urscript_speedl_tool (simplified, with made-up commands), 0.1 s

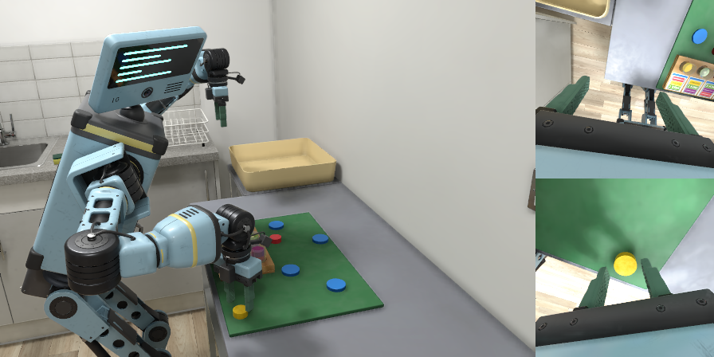R -93 669 955, 0 100 1, 78 0 -62, 48. L -180 390 1637, 0 100 0, 25 0 -97, 100. Base. Camera 717, -1 35 94, 100 4 0

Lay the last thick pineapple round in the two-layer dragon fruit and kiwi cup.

right: speedl(in_tool([0.000, 0.000, 0.000, 0.00, 0.00, 0.00]), a=5)
right: rq_move(143)
left: speedl(in_tool([0.000, 0.000, 0.000, 0.00, 0.00, 0.00]), a=5)
left: rq_move(23)
set_base([0.000, 0.000, 0.00])
